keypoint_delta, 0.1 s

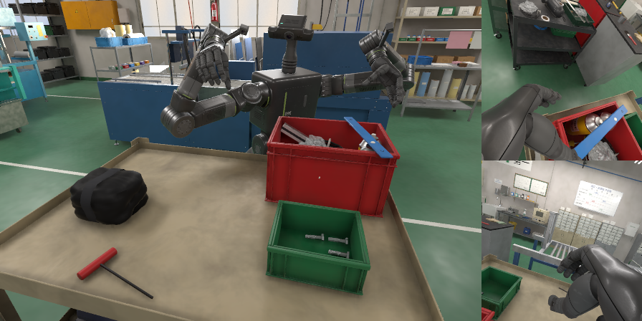R -44 141 769, 28 79 -55, -27 -48 -83, 40, tips 15 20 124, 21 75 126, 4 74 125, -12 75 122, -28 78 109. L 462 201 912, -53 55 -65, -84 -39 37, 96, tips 15 12 123, 21 -106 124, 4 -106 125, -13 -107 122, -28 -104 102. Camera 499, 0 44 90, 100 0 0

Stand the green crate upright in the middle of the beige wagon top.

R495513485481502494502503505t500505499i500494499m500497499r500498500l500497500 L500500501499500499499500499
